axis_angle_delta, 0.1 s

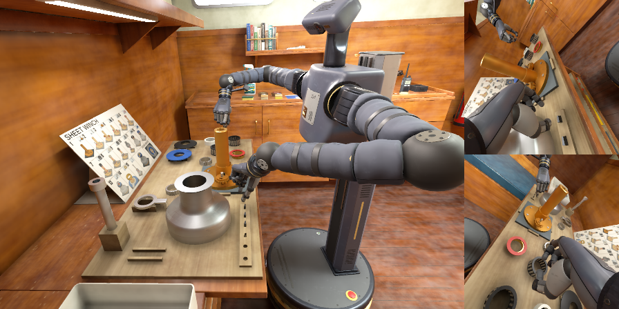R 431 -235 134, 0 0 -100, 27 96 0, 11, tips 18 28 107, 18 65 108, 6 43 74, -10 40 66, -21 39 60. L 403 228 66, 33 -3 -94, -12 99 -7, 17, tips 16 -24 124, 15 -69 125, 6 -43 73, -10 -41 65, -21 -39 59. Base. Camera 454 867 510, -4 -90 -43, -100 6 -4

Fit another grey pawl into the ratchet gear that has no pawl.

right position: 0.0 0.0 0.0; thumb: 0.0 0.0 0.1; index: 0.0 0.0 0.0; middle: 0.0 0.0 0.0; little: 0.0 0.0 0.0
left position: -0.9 1.4 -1.3; rotation: 0.12 -0.41 -0.90 11.3; gripper: 1.6; thumb: 0.0 0.0 0.0; index: 0.0 0.1 0.0; middle: 0.0 0.0 0.0; ring: 0.0 0.0 0.1; little: 0.1 0.0 0.0
base: 0.0 0.0 0.0
